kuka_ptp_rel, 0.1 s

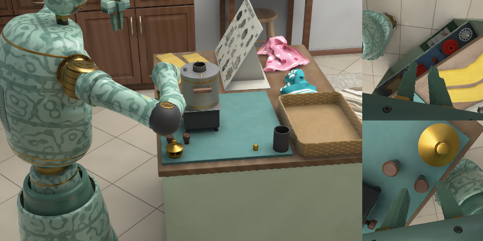R joints 88 63 -83 136 115 -109 -7, 381 -240 75, 0 1 -100, -91 -42 0, 42. L joints 119 73 -80 123 161 -139 35, 402 330 257, -1 0 -100, 95 32 -1, 19. Torso joints 214. Base. Camera -177 -1683 1024, 33 79 -51, 91 -41 -4

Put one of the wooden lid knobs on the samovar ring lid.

R: PTP_REL {A1 -1.31, A2 -0.35, A3 -0.27, A4 -0.29, A5 -1.83, A6 0.75, A7 -0.28}
